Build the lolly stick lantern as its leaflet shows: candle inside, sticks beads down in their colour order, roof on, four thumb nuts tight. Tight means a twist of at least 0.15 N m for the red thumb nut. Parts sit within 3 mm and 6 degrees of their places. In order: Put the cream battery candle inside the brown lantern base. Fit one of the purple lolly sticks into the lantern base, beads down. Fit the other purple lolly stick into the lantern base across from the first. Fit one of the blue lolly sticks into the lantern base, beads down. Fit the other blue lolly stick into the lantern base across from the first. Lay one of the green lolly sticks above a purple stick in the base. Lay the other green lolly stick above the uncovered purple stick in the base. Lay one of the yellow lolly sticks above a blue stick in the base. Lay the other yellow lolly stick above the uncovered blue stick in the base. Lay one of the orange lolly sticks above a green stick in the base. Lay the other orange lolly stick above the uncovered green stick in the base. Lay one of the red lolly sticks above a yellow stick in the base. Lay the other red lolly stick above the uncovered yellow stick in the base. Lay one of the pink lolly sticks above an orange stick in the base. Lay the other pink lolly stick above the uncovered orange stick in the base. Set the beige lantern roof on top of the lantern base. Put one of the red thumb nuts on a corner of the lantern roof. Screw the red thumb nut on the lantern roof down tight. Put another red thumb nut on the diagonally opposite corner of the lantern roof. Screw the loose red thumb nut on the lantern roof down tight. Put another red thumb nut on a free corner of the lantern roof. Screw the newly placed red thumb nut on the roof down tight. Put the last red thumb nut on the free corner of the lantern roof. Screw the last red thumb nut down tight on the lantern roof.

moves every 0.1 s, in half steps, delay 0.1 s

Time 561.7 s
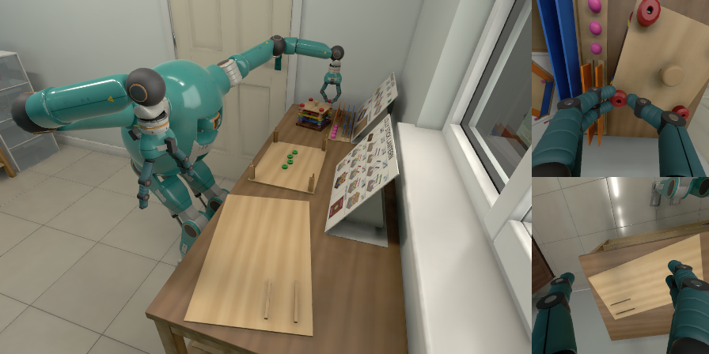C535 R444606390500600500544500590126t500425646i512574647m488574647e374569404 L590636627500600500404500530015t500516645i512486646m488483646e516571633

L500512500
L500514502
L500510500
hold
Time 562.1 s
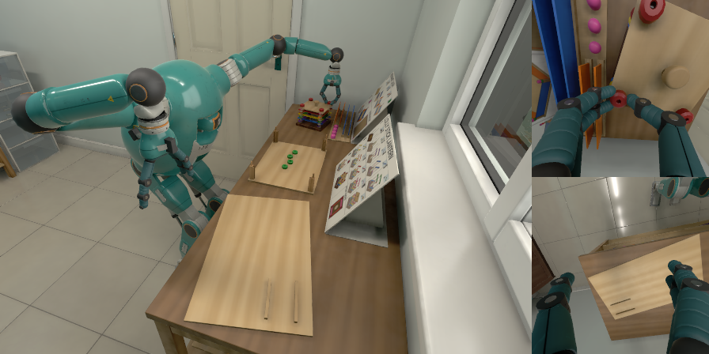C535 R444606390500600500544500590126t500425646i512574647m488574647e374569404 L590638628500600500404500529015t500516645i512486646m488483646e516570633

hold
L500502500500546500500
L500502502500594500500
L500502502500610500500
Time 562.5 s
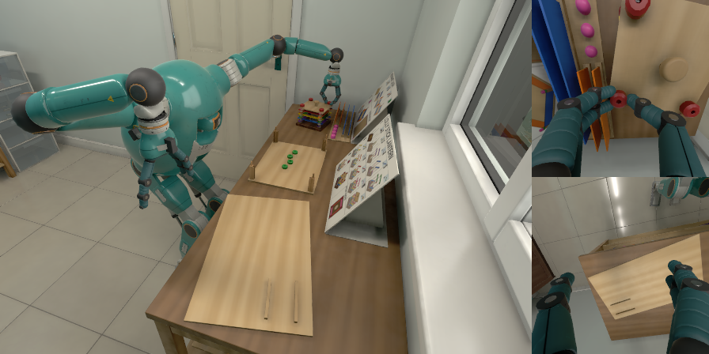C535 R444606390500600500544500590126t500425646i512574647m488574647e374569404 L590638628500600500414500551014t500516645i512486646m488484646e516570633

L500502500500612500500
L500502500500610500500
L500502500500610498500
L502502500500612498500
